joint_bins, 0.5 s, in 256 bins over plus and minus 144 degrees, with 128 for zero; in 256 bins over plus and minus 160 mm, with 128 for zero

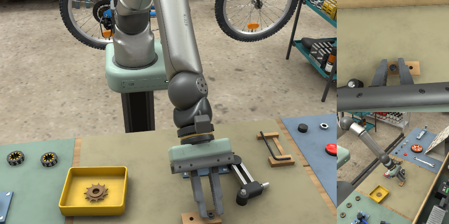R joints -13 39 -7 91 -123 0 -52, 771 99 914, 76 6 -65, 9 -100 0, 20. Torso joints 440. Base. Camera 1128 -21 1426, -78 10 -62, 13 99 -1

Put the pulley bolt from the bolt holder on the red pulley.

129 128 129 128 128 128 128 8 128 128 128 128
